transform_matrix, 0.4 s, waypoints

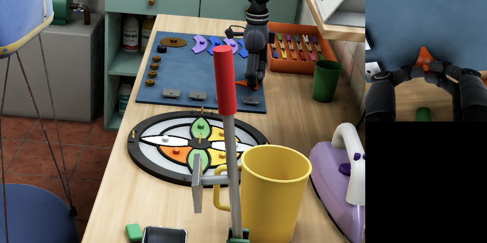R 820 -12 857, 7 1 -100, 5 100 2, 5, tips 0 -16 158, 15 15 160, -15 7 158. Base. Camera 869 -1579 1522, -14 88 -46, 98 19 7
matrix: -0.996 0.053 0.069 0.820 0.054 0.998 0.014 -0.012 -0.068 0.018 -0.998 0.857; gripper: 0.005; thumb: 0.000 -0.016 0.158; index: 0.015 0.015 0.160; middle: -0.015 0.007 0.158
base: 0.000 0.000 0.000

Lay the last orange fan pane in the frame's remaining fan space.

matrix: -0.996 0.053 0.069 0.821 0.054 0.998 0.014 -0.012 -0.068 0.017 -0.998 0.864; gripper: 0.000; thumb: 0.000 -0.010 0.155; index: 0.015 0.008 0.157; middle: -0.015 0.006 0.158
